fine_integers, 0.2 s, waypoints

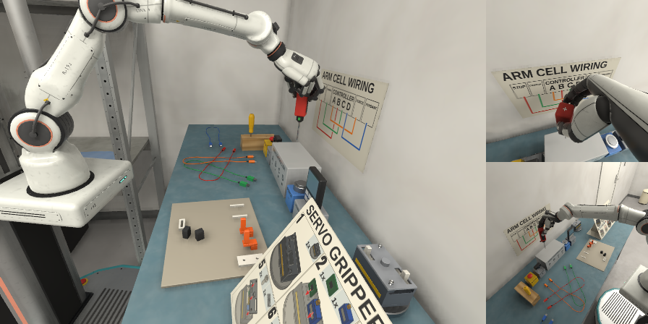R 806 366 363, 18 53 -83, 95 -32 0, 36, tips 21 39 177, 34 96 177, 9 96 178, -14 61 79, -31 59 72. Base. Camera 661 -580 518, -7 90 -44, 99 9 4
80561,36627,36272,-22037,-15836,-6828,3602,2064,3852,17653,3353,9574,17742,865,9594,17761,-1399,6130,7943,-3093,5917,7235,0,0,0

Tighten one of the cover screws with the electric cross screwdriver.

82360,31755,36121,-22166,-15760,-6819,2186,2418,6597,16868,3218,8332,17393,811,8228,17266,-1418,6171,7906,-3036,5913,7241,31,-57,2
